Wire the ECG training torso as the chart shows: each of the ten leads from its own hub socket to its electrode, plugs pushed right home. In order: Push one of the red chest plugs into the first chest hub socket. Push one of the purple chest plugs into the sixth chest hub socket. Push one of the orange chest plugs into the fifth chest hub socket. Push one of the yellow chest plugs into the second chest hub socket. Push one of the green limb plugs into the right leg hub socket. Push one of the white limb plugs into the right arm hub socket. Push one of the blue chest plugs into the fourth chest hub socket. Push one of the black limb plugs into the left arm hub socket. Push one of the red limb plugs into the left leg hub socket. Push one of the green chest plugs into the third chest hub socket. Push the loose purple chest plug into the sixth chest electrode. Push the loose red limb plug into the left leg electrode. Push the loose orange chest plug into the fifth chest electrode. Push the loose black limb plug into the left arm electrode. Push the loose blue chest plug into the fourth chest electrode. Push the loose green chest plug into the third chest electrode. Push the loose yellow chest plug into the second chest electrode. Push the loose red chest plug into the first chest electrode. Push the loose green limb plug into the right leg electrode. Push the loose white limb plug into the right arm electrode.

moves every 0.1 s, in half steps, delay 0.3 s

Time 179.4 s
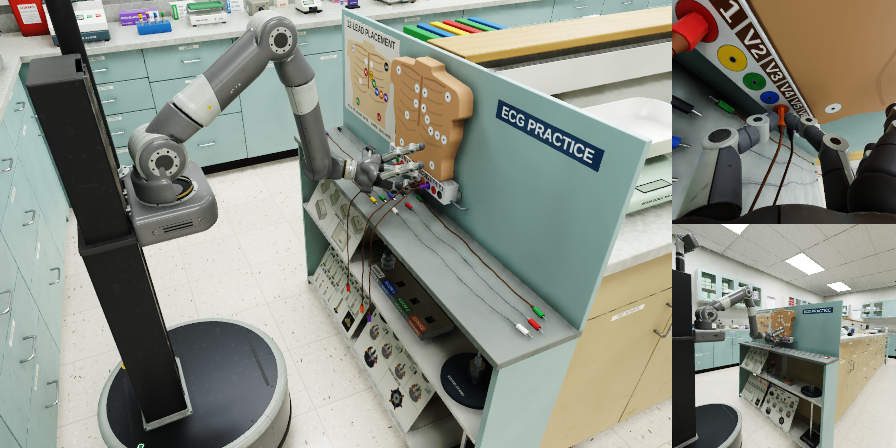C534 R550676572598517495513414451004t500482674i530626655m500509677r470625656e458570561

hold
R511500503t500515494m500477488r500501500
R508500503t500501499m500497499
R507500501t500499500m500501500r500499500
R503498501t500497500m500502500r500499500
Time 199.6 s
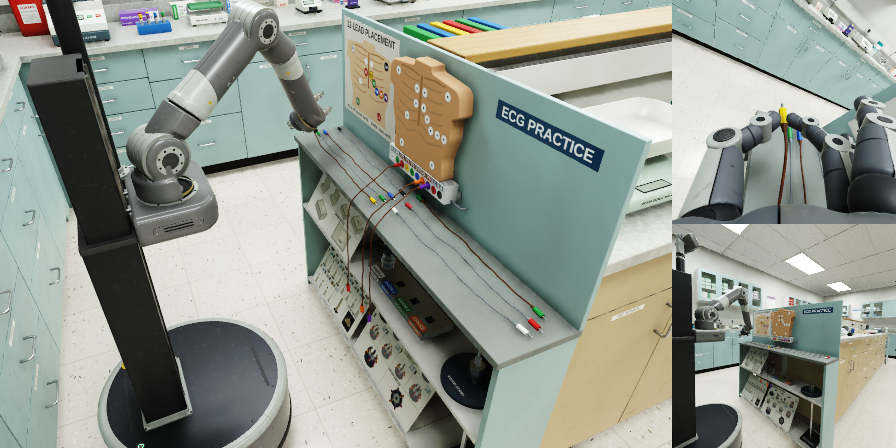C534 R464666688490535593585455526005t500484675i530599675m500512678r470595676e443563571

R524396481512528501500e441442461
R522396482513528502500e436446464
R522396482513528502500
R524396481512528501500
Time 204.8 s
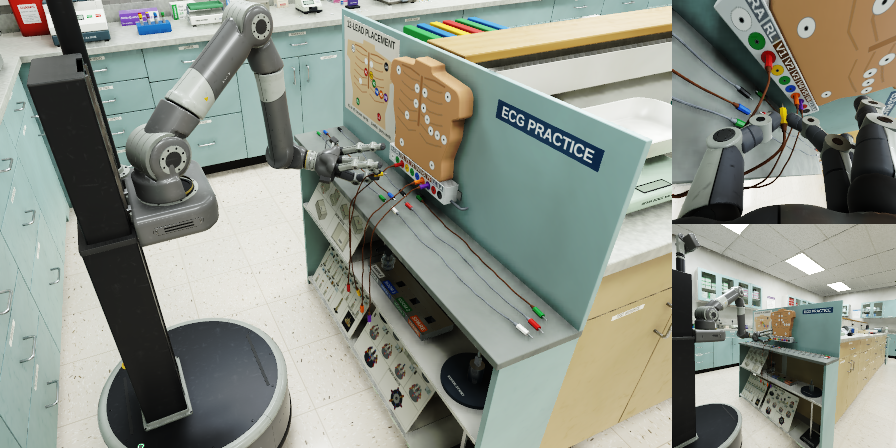C534 R525677586598518488510414450005t500484675i530599675m500512678r470595676e442568578

R528496515
hold
hold
hold
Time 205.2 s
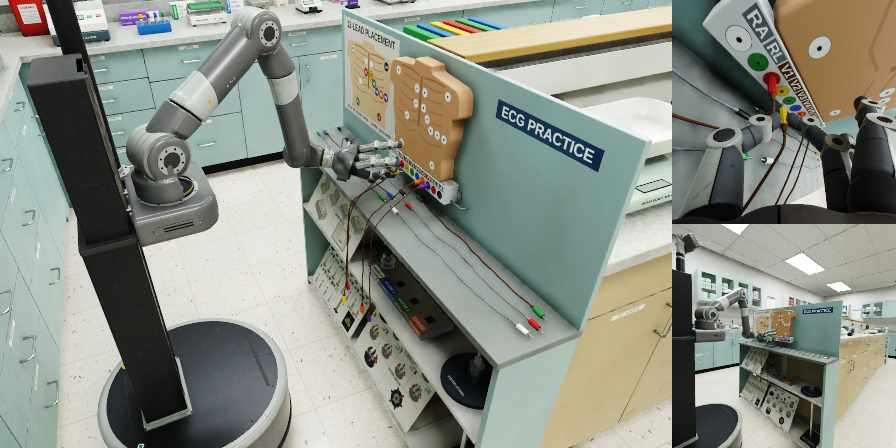C534 R535677590598518489510414450005t500484675i530599675m500512678r470595676e446571577

hold
hold
Rt500528486i500511493r500512494
Ri500516490r500517491
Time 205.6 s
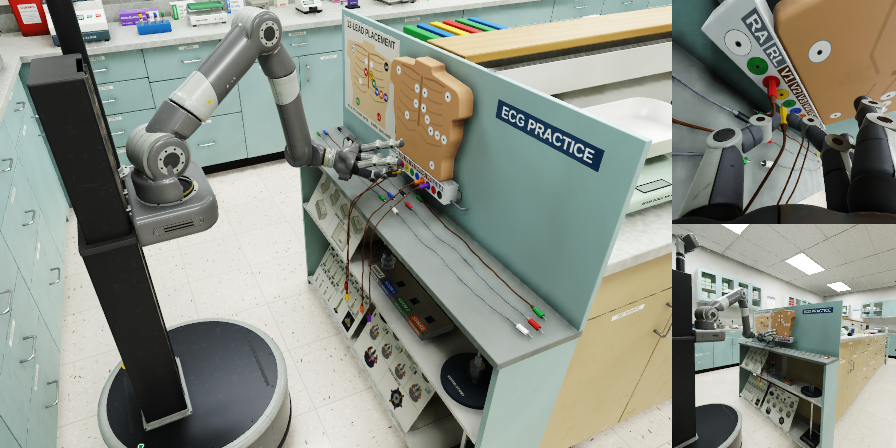C534 R535677590598518490511414450005t500484675i530599675m500512678r470595676e446571577

Ri500516489r500516490
Ri500515489r500516489
Ri500512490r500515488
Ri500509492
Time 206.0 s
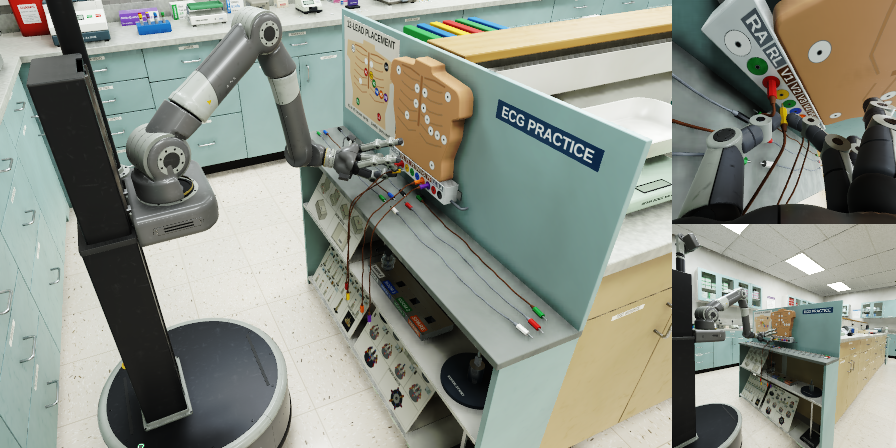C534 R535677590598518490510414450005t500485675i530613666m500512678r470610668e446570577

Rr500507494
Ri500505496
hold
hold
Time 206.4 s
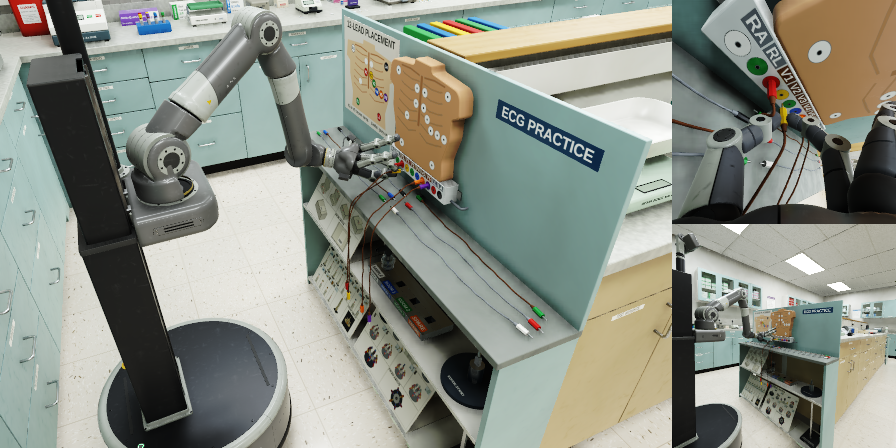C534 R535677591598518490510414450005t500485675i530623658m500512678r470625656e446570577

hold
hold
hold
hold
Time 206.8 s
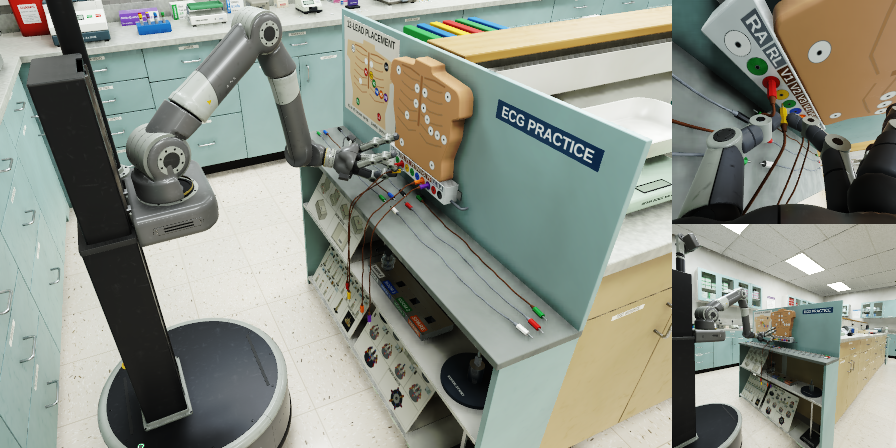C534 R535677591598518490510414450005t500485675i530627654m500512678r470627655e446570577

hold
hold
R504500503
R507500505
R509500504500498500500
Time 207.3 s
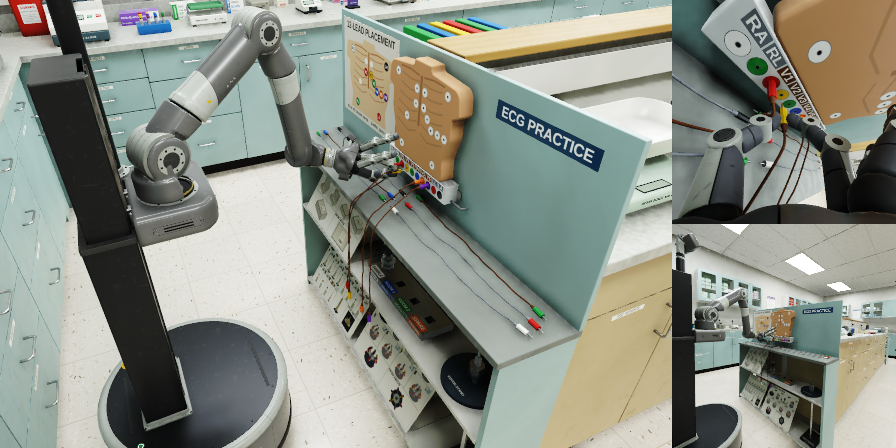C534 R535677591598518490510414450005t500485675i530627654m500512678r470627655e446570577

R509498504
R511498503
R512498505496500497500
R513500507485500492500
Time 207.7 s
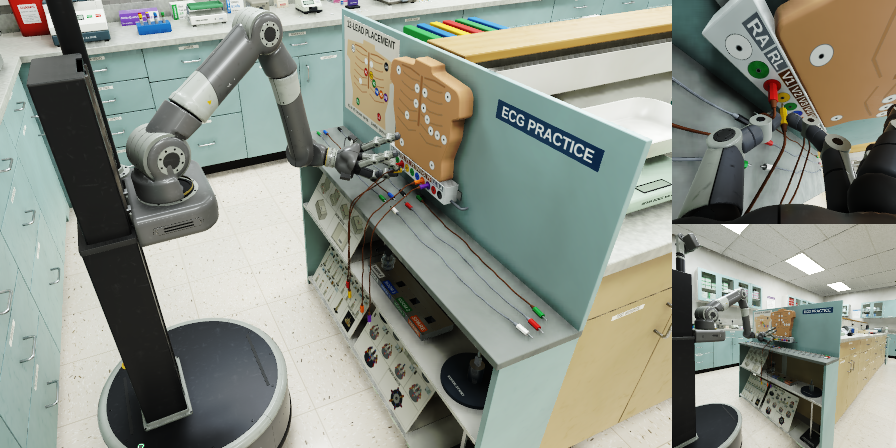C534 R536677591598518490511414450005t500485675i530627654m500512678r470627655e447571577

R511500508481500490500
R508500507
R509500504497500499500
hold
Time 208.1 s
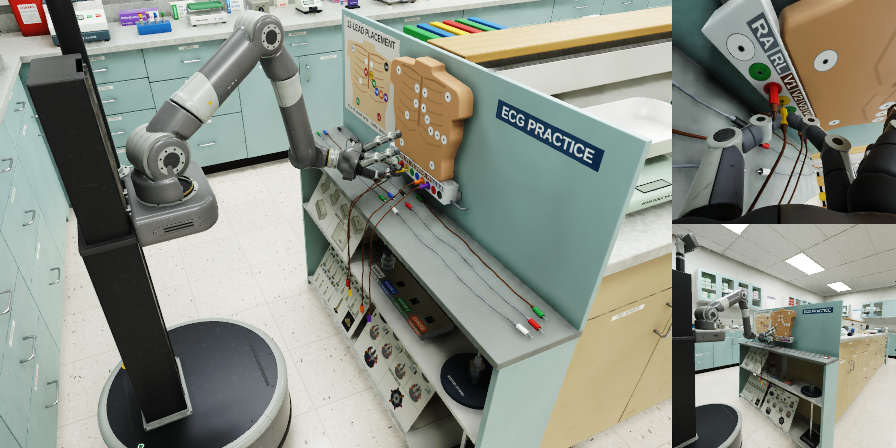C534 R538677592599513489507409458004t500485675i530627654m500513678r470627655e447574580

hold
hold
hold
hold
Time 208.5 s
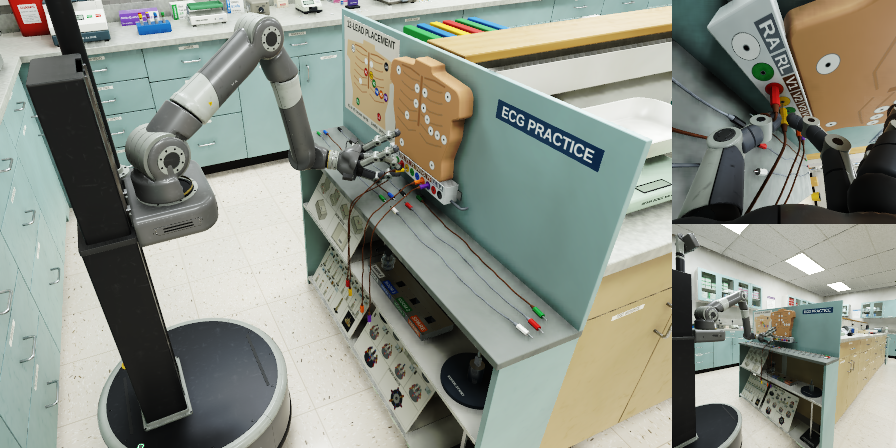C534 R538677592599513489507409460004t500485675i530627654m500513678r470627655e447575580

hold
R508498503
R505498502
R500500500
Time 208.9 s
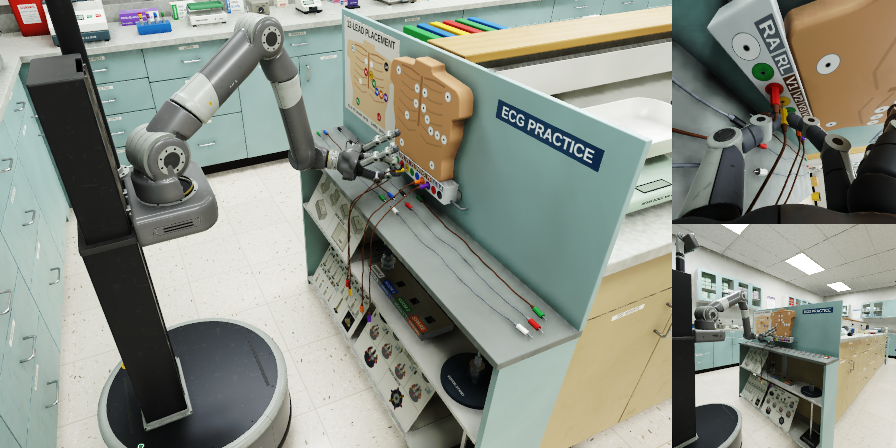C534 R538677592599513489507409460004t500485675i530627654m500513678r470627655e447575580

R497500499502500499500
R496498497504498500500
R496498497509494500500
R498500496509492500500
